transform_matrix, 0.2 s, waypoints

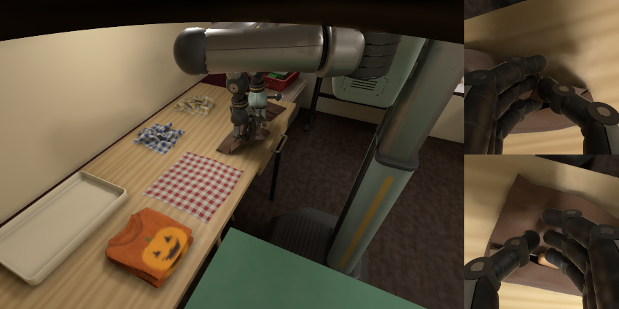R 380 -59 845, -14 1 -99, -28 96 5, 3, tips 0 -11 145, 23 9 146, 0 9 147, -23 9 147. L 389 76 847, -13 -7 -99, 34 93 -11, 0, tips 0 5 142, 23 -4 144, 0 -12 147, -23 -5 145. Base. Camera 92 842 1446, 32 -70 -64, -91 -42 1
right matrix: -0.950 -0.280 -0.135 0.380 -0.284 0.959 0.014 -0.059 0.126 0.052 -0.991 0.845; gripper: 0.003; thumb: 0.000 -0.011 0.145; index: 0.023 0.009 0.146; middle: 0.000 0.009 0.147; ring: -0.023 0.009 0.147
left matrix: -0.932 0.338 -0.133 0.389 0.349 0.934 -0.071 0.076 0.101 -0.112 -0.989 0.847; gripper: 0.000; thumb: 0.000 0.005 0.142; index: 0.023 -0.004 0.144; middle: 0.000 -0.012 0.147; ring: -0.023 -0.005 0.145
base: 0.000 0.000 0.000

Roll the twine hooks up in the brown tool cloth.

right matrix: -0.969 -0.222 -0.111 0.374 -0.225 0.974 0.010 -0.060 0.106 0.035 -0.994 0.840; gripper: 0.009; thumb: 0.000 -0.016 0.145; index: 0.023 0.014 0.146; middle: 0.000 0.014 0.147; ring: -0.023 0.014 0.147
left matrix: -0.951 0.292 -0.106 0.386 0.302 0.947 -0.105 0.078 0.070 -0.132 -0.989 0.842; gripper: 0.001; thumb: 0.000 0.002 0.140; index: 0.023 -0.005 0.144; middle: 0.000 -0.004 0.145; ring: -0.023 -0.004 0.144
